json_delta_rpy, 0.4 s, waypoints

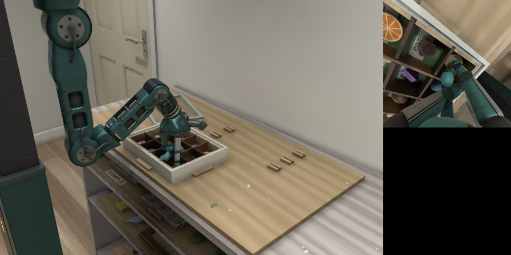R 342 -70 55, -13 -15 -98, -99 -9 14, 35, tips 0 41 130, 17 10 162, 15 -9 108. Base. Camera -257 -938 694, 54 71 -45, 79 -61 -1

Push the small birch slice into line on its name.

{"arm": {"position": {"x": -0.9, "y": 6.1, "z": -1.2}, "rotation": {"roll": 0.1, "pitch": 0.0, "yaw": 0.0}, "grip": 0.23, "thumb": {"thumb_x": 0.0, "thumb_y": -6.1, "thumb_z": 5.3}, "index": {"index_x": -0.8, "index_y": -0.1, "index_z": -0.2}, "middle": {"middle_x": 3.3, "middle_y": -2.2, "middle_z": -8.2}}}
